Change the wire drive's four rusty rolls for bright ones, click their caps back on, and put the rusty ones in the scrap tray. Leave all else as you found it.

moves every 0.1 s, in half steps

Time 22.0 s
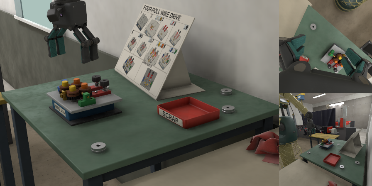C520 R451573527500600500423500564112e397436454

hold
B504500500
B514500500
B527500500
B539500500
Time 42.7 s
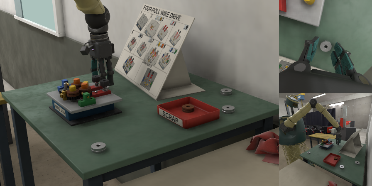C520 R460620627500600500450500587050e422476552

hold
R500508504
R501518506
R502518503
R501512502
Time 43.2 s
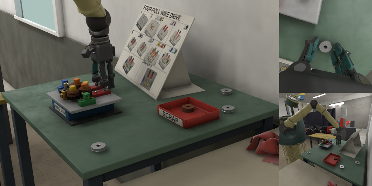C520 R461624628500600500450500587050e423479553

hold
hold
R499500498500500500481
hold
R500498500
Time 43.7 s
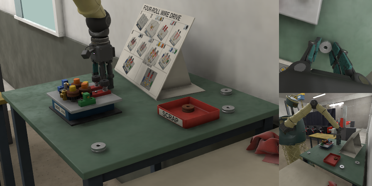C520 R460624627500600500450500587037e423479553

hold
hold
R500500500500500500493
R500500500500500500504
hold
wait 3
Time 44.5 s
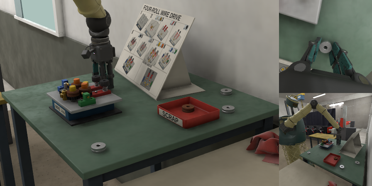C520 R460624628500600500450500587037e423479553

R497482499
R498464497
R493448488
R486440476
R474438455
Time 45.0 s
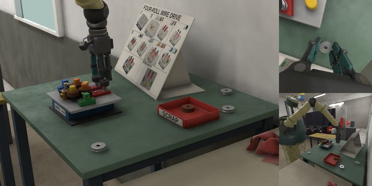C520 R459614625500600500450500587037e420471549

R462442434
R454448421e473426442
R452450414
R451454413
R450456414
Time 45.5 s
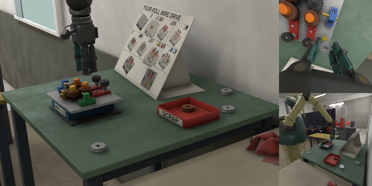C520 R447600604500600501450500587037e411452533

R451458415
R453462419
R461472430
R469486444
R477506460
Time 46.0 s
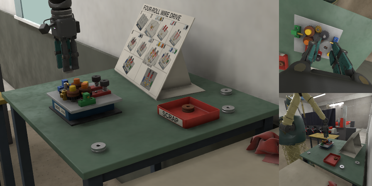C520 R436592584500600501450500587037e403439518

R483522475
R493532488
R498532497
R500520500
hold
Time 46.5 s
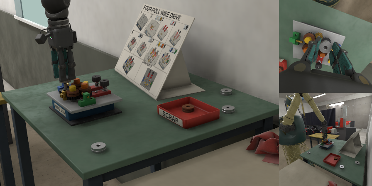C520 R434599580500600500450500587037e404441521

hold
hold
hold
R498500501
R497504499
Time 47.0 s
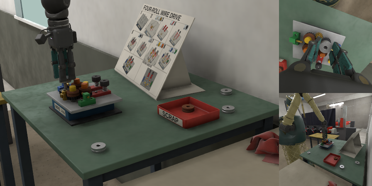C520 R434599580500600500450500587037e404441521

R499508498
R500510500
R500510500
R500510500
R499510498
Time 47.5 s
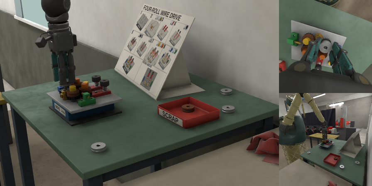C520 R434602580500600500450500587037e405442522

R498510501
R498510501
R500510500
R500512500
R500510500
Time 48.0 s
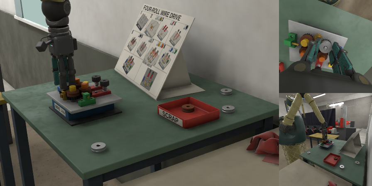C520 R434604580500600500450500587037e406444525

R500506500
R499502498500500500514
R499500498500500500507
hold
hold
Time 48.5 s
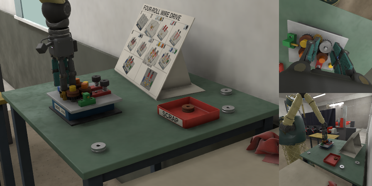C520 R434606580500600500450500587044e406444525

hold
hold
R498484501
R499468503500500500489
R504456507
R510454517
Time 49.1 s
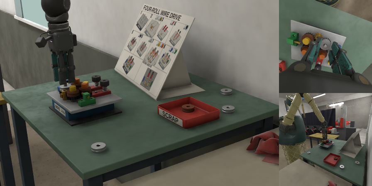C520 R434600581500600500450500587033e404441522

R523464540
R534478559
R542492573
R546502575
R539514563
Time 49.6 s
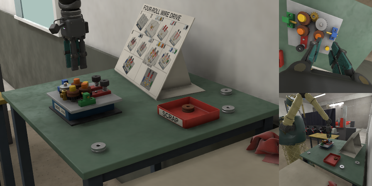C520 R444595597500600500450500587033e408446527

R526528545
R511542523
R503550505
R500546500
R500534500
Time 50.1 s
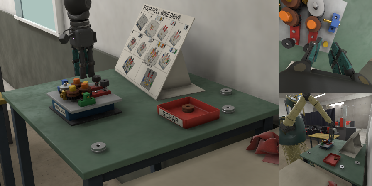C520 R447604603500600499450500587033e413454535

R499518498
hold
hold
hold
hold
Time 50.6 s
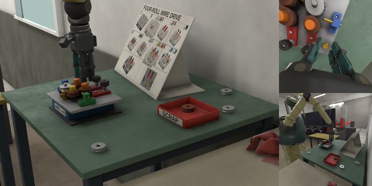C520 R447608603500600500450500587033e413455536

R499508503
R498516501
R498520501
R500518500
R500514500
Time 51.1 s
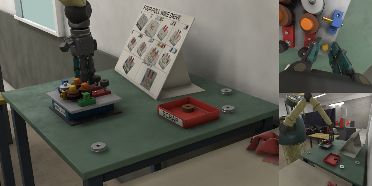C520 R447611603500600500450500587033e414457538

R500508500
hold
R498500501
R498500501500500500480
hold
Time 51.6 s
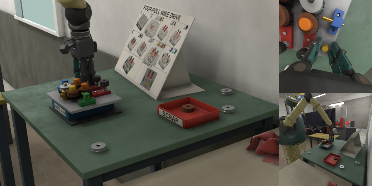C520 R447613603500600500450500587027e414458539

hold
hold
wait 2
R500482500
R498462497
R491448484
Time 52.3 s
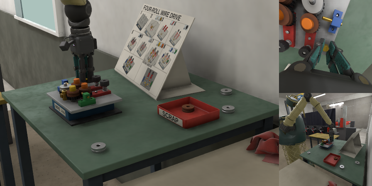C520 R447609603500600500450500587017e413456537

R482446469
R470448448
R460452431
R456460424
R459472429
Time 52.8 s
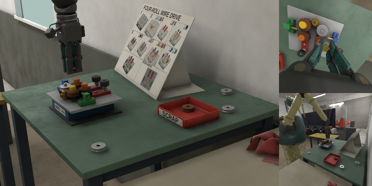C520 R439596588500600501450500587017e405442523

R470496448
R480518470
R490532487
R499534498
R500522500
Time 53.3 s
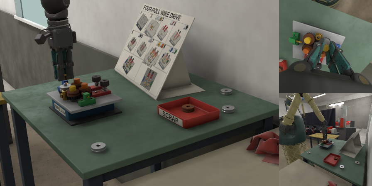C520 R434600580500600500450500587017e404441521

hold
hold
hold
hold
R500502500
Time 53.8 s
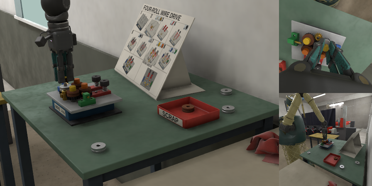C520 R434601580500600500450500587017e404442522

R500506500
R500508500
R500510500
R500510500
R500512500
